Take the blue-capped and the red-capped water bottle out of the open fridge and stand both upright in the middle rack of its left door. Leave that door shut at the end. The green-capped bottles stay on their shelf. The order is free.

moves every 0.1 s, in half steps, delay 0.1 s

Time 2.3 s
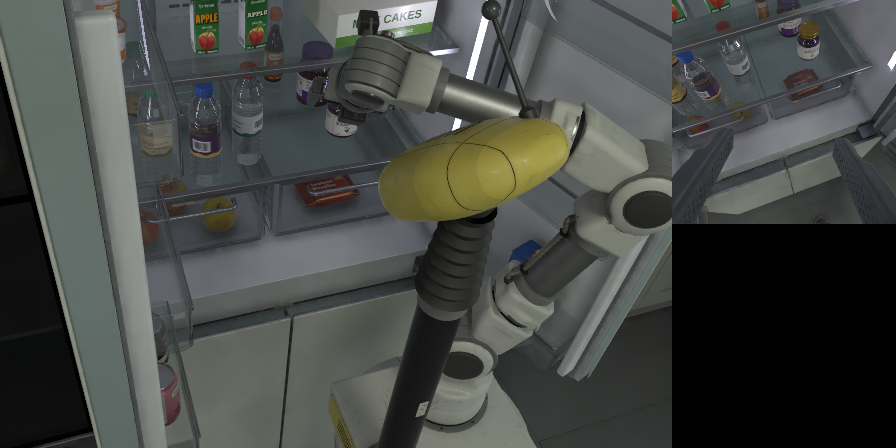C544 R516656471492571570599514497080e603632411

hold
R495506507500496500500
R485516515503492499500
R470532529505484498500
R456546542507478499500
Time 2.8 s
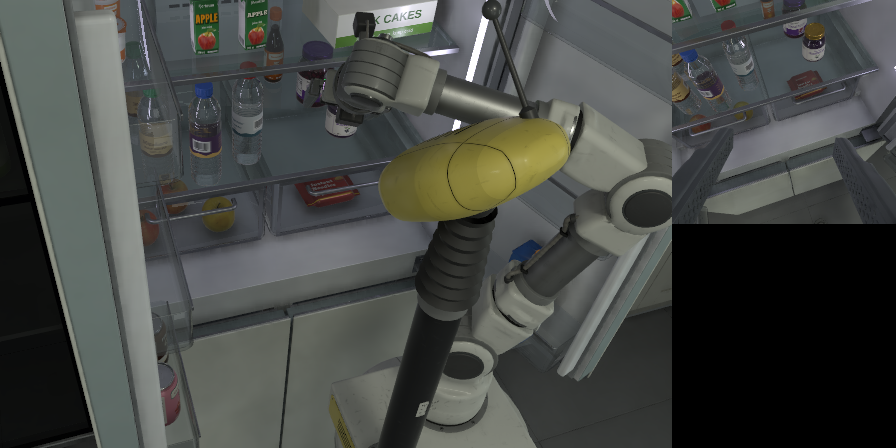C544 R513660474488569571599513503080e603632412

R447558553507472499500
R442566560509466499500
R439568561509464499500
R439570561509464499500
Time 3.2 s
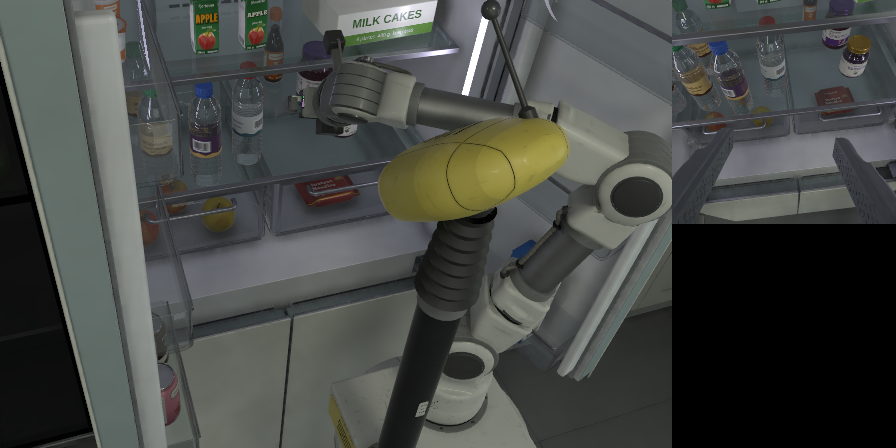C544 R501673487473566570596511526080e599631414

R439572561509464499500
R440574559508464501500
R443574558508464501500
R444578559506462501500
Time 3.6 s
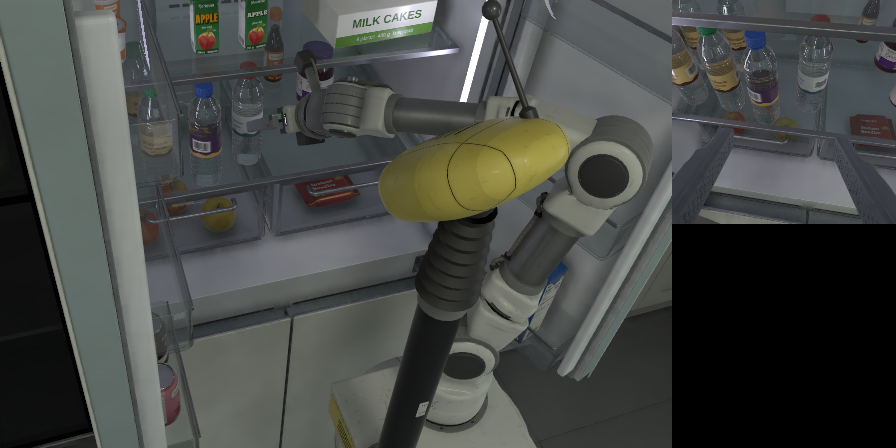C544 R489689499456562565586508550080e589628418

R450578557508464501500
R452580558510468502500
R456580553512472503500
R460578553515478506500
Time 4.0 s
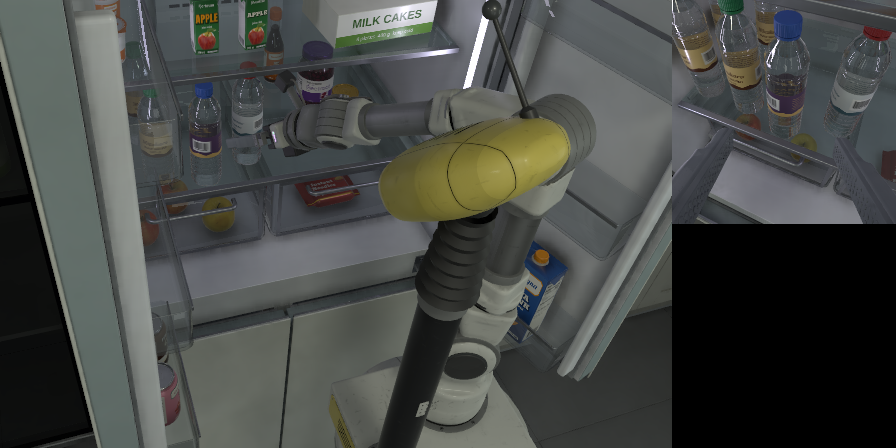C544 R478706511441558557572505569080e567626422

R467576551516484509500
R472572551516488509500
R478562541514490508500
R486544529510494507500
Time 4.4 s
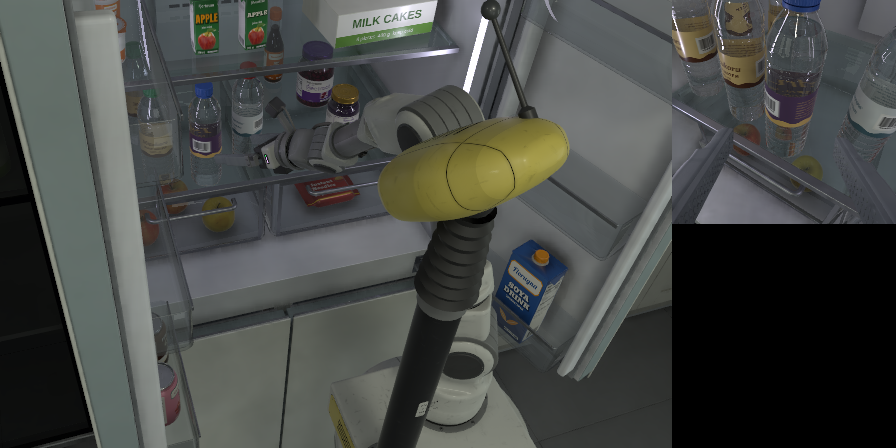C544 R472721521433549556564501577080e537631427

R493528517507496505500
hold
hold
R500500500
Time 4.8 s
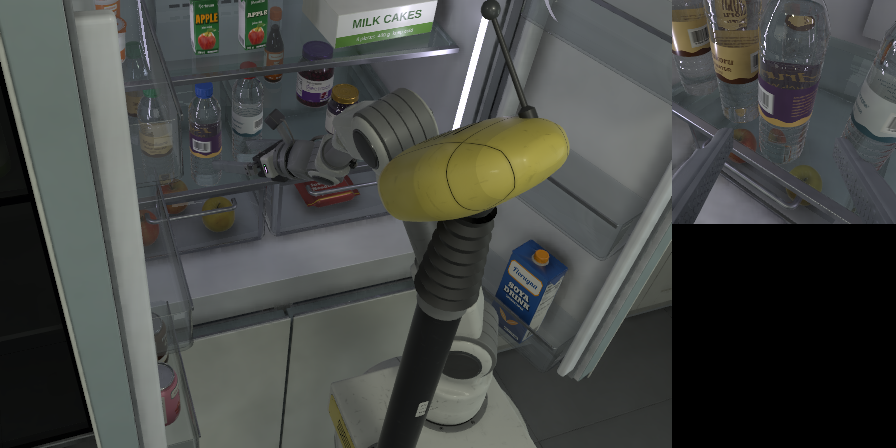C544 R471725523430545556563500578080e531635429

hold
R494502504
R486502512
R475506524
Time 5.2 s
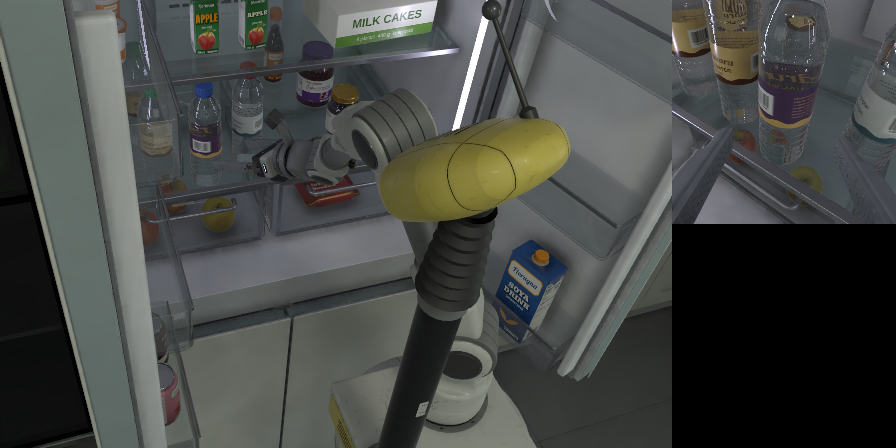C544 R470725524431545556563500578080e529635430

R464510534
R456512538
R453512539500502500500
R455512535
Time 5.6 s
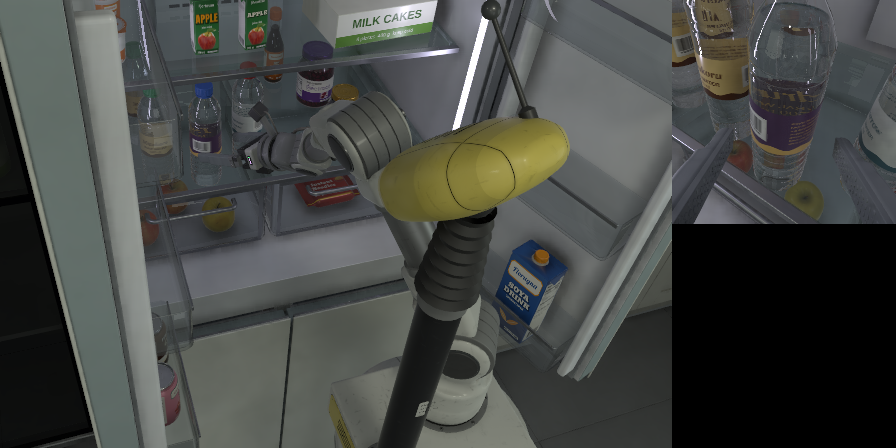C544 R461727531431546556563500578080e521641434

R463510532
R469508526
R476506520
R481506514
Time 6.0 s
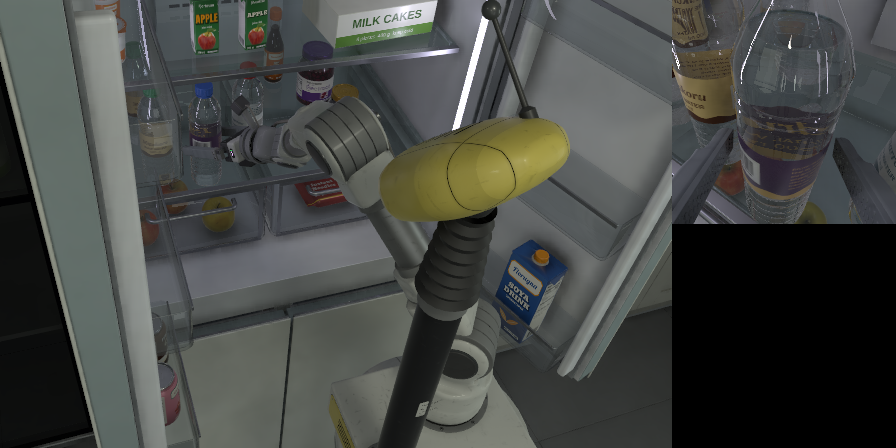C544 R454729537431546556563500577080e516646438

hold
hold
R500498500502500501460
R500500500502500501460
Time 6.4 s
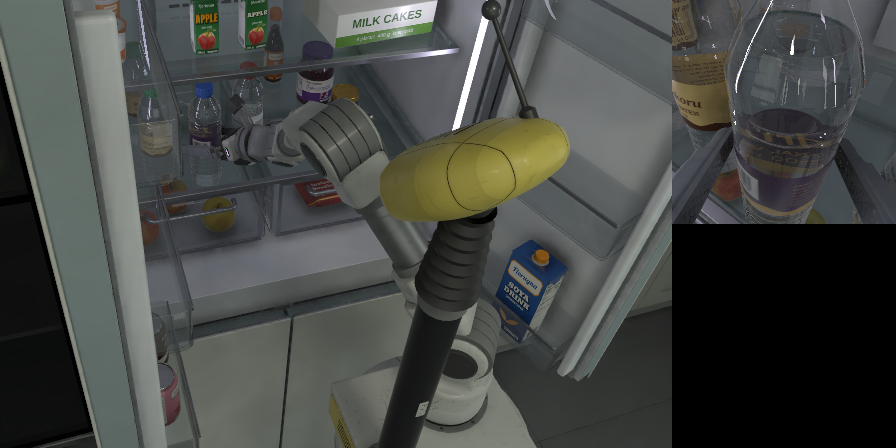C544 R453729538431545556563500577079e515646438

R500500500500500500460
R500500500500500500460
R500500500500500500490
R500500500500500500490
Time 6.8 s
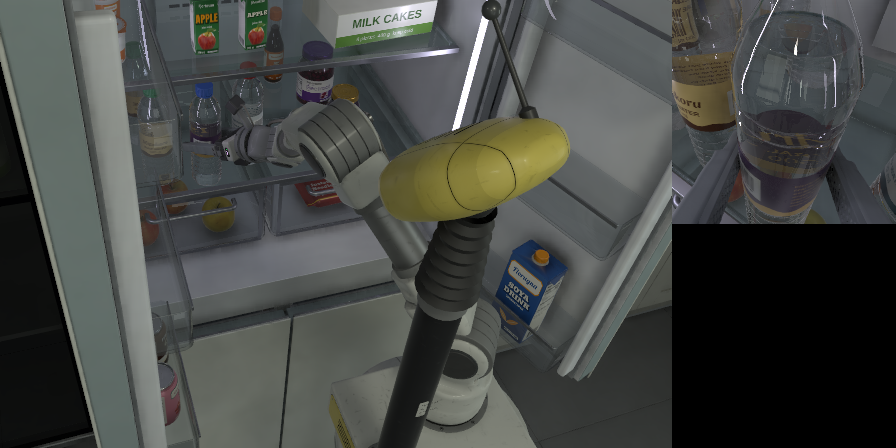C544 R453730538431545557563500577057e514647438

R500498500500500500490
R503494499500500500490
R503488497
R503484497
